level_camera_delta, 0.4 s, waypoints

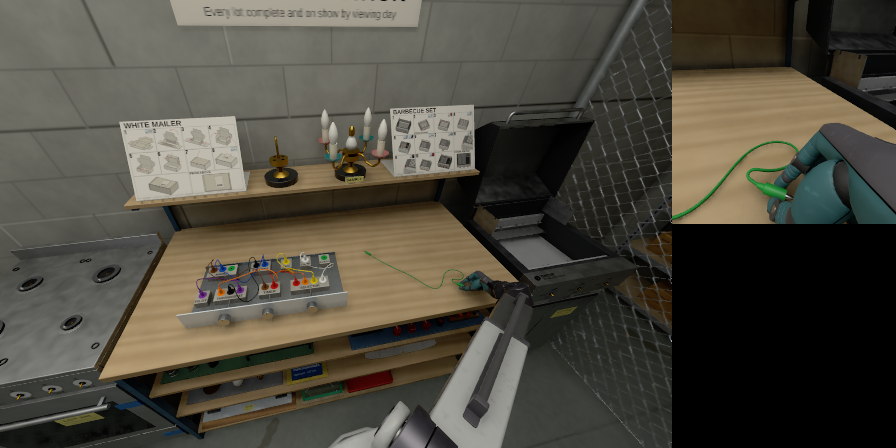R 523 809 630, -51 82 27, 44 -3 90, 0, tips 14 36 122, 17 58 122, 7 33 70, -8 29 64, -17 31 56. Base. Camera 826, 0 61 79, 100 0 0

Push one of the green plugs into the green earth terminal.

R500504500t500499500i500499500m500500500r500500501l500500501 B500500500
